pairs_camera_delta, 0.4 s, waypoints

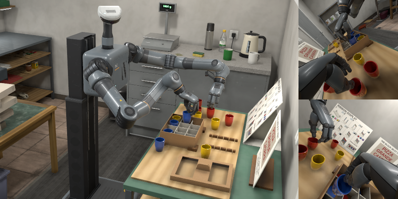R 229 69 1884, 4 91 41, 97 8 -25, 0, tips 17 39 123, 24 51 125, 6 50 124, -14 43 56. L 365 31 2046, -12 92 36, 32 -31 90, 24, tips 17 -26 123, 25 -67 124, 6 -67 124, -13 -40 66. Base. Camera 878, 5 -93 -37

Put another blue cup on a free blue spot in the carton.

R: position x=-2 y=+35 z=+14 rotation rx=-0.1 ry=-1.1 rz=-1.3 thumb thumb_x=+3 thumb_y=+20 thumb_z=-8 index index_x=-1 index_y=-13 index_z=-6 middle middle_x=+0 middle_y=-7 middle_z=-4 ring ring_x=+0 ring_y=+0 ring_z=+0 | L: position x=+0 y=+0 z=+0 grip=+1 thumb thumb_x=+0 thumb_y=+0 thumb_z=+0 index index_x=+0 index_y=+0 index_z=+0 middle middle_x=+0 middle_y=+0 middle_z=+0 ring ring_x=+0 ring_y=+0 ring_z=+0 | base forward=+0 left=+0 turn_left=+0.0
